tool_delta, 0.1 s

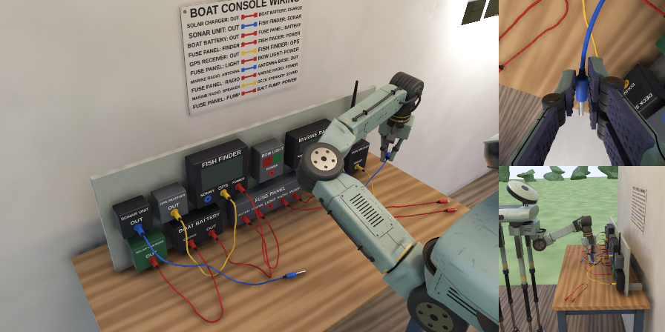R 434 650 1021, 7 98 19, -89 -2 46, 11. Base. Camera 853, 0 56 83, 100 -1 0

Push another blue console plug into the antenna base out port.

R484514504492500460489
